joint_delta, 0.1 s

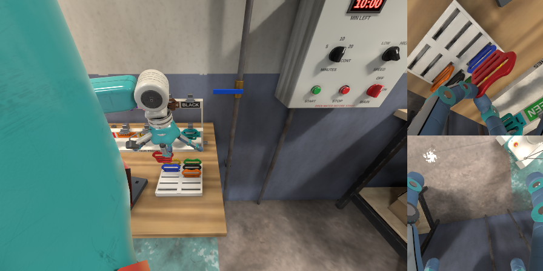R joints 86 42 -48 71 85 -115 -44, 538 -218 520, 0 0 -100, 0 100 0, 126, tips 0 -73 123, 72 0 123, 0 72 123, -72 0 123. L joints -19 47 -8 127 30 -92 -9, 247 432 138, 11 16 -98, -82 57 0, 126, tips 0 101 103, 5 0 123, 0 -98 106, -7 0 123. Torso joints 663. Base. Head 55 35. Camera 127 72 455, 47 67 -57, 82 -57 0

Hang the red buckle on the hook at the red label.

R500500500501500500501500t500500500m500500500 L429527571497549545456500t500500500i484500489m500499499r518500488 B500500500
